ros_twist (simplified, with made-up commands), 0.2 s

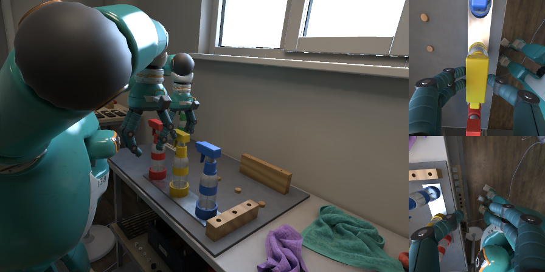R 279 -159 304, -1 0 -100, -87 -49 1, 42, tips 0 -30 146, 12 29 147, -12 29 146. L 381 108 250, 2 1 -100, -87 -50 -2, 30, tips 0 24 145, 12 -23 146, -12 -23 146. Base. Camera 292 -700 510, 20 93 -31, 98 -19 8

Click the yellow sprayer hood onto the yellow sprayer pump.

right_twist: {linear: {x: 0.000, y: 0.000, z: 0.000}, angular: {x: 0.00, y: 0.00, z: 0.00}}
right_gripper: {position: 0.042}
right_thumb: {thumb_x: 0.000, thumb_y: 0.000, thumb_z: 0.000}
right_index: {index_x: 0.000, index_y: 0.000, index_z: 0.000}
right_middle: {middle_x: 0.000, middle_y: 0.000, middle_z: 0.000}
left_twist: {linear: {x: -0.001, y: 0.001, z: 0.009}, angular: {x: 0.00, y: 0.00, z: 0.00}}
left_gripper: {position: 0.038}
left_thumb: {thumb_x: 0.000, thumb_y: 0.024, thumb_z: 0.000}
left_index: {index_x: 0.000, index_y: -0.017, index_z: 0.001}
left_middle: {middle_x: 0.000, middle_y: -0.022, middle_z: 0.001}
cmd_vel: {linear: {x: 0.000, y: 0.000}, angular: {z: 0.00}}
